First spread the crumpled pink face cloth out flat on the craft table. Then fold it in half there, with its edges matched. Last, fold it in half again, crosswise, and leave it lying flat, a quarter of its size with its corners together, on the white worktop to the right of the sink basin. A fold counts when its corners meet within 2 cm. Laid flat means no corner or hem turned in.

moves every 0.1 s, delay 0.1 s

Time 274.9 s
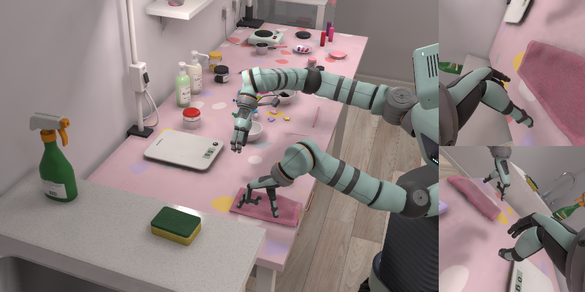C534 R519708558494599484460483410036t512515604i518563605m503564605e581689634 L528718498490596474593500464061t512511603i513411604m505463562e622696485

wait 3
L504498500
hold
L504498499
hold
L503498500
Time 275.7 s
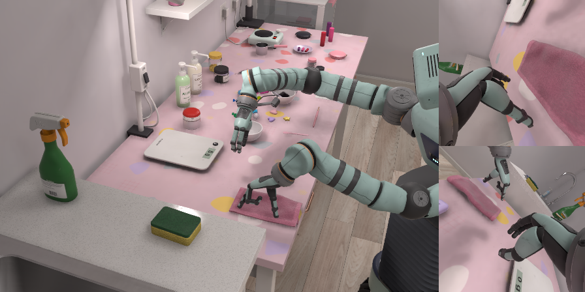C534 R519708558494599484460483410036t512515604i518563605m503564605e581689634 L528718498490596474593500464061t512511603i513411604m505463562e622696484

L503499500
L506504499502500499500
L509509498504500498500
L510512497505500498500
L508512498504500499500
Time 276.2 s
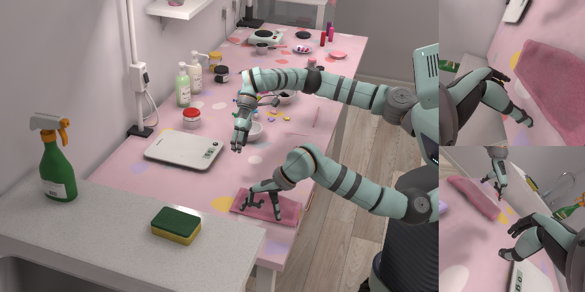C534 R519708558494599484460483410036t512515604i518563605m503564605e581689634 L531722498492597479593500464061t512511603i513411604m505463562e623701481

L506511500
L504509501
L504504504
L506500507
L506499508
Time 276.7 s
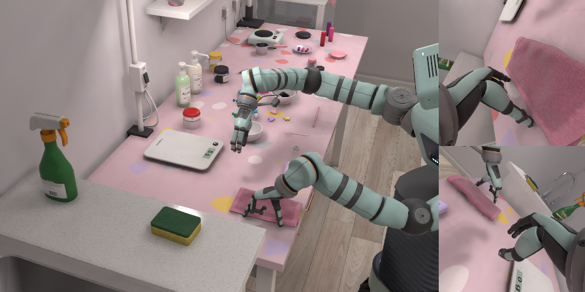C534 R519708558494599484460483410036t512515604i518563605m503564605e581689634 L532726500493598480593500464061t512511603i513411604m505463562e624705480

L505498508
L505498508
L505498507
L504498504
hold
